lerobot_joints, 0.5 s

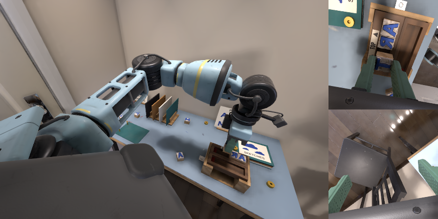R joints 158 43 -89 109 -53 106 -108, 388 -191 324, 0 0 -100, 0 100 0, 110. L joints 134 38 -99 103 -79 88 1, 509 174 117, 1 1 -100, -89 -46 -1, 26. Torso joints 375. Base. Head 57 35. Camera 173 74 454, 44 69 -57, 84 -54 0
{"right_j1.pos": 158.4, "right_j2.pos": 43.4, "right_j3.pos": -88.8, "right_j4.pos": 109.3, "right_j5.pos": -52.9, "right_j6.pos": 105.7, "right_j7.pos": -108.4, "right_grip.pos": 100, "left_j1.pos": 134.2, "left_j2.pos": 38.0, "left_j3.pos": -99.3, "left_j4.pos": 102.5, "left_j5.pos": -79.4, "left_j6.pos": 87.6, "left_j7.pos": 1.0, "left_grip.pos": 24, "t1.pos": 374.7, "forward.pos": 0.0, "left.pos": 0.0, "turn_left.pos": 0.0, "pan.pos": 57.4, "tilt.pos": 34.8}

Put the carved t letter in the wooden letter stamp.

{"right_j1.pos": 158.4, "right_j2.pos": 43.4, "right_j3.pos": -88.8, "right_j4.pos": 109.3, "right_j5.pos": -52.9, "right_j6.pos": 105.7, "right_j7.pos": -108.3, "right_grip.pos": 100, "left_j1.pos": 132.8, "left_j2.pos": 38.0, "left_j3.pos": -99.8, "left_j4.pos": 102.5, "left_j5.pos": -80.7, "left_j6.pos": 86.4, "left_j7.pos": 1.1, "left_grip.pos": 20, "t1.pos": 374.7, "forward.pos": -0.2, "left.pos": 0.1, "turn_left.pos": 0.0, "pan.pos": 57.3, "tilt.pos": 34.9}
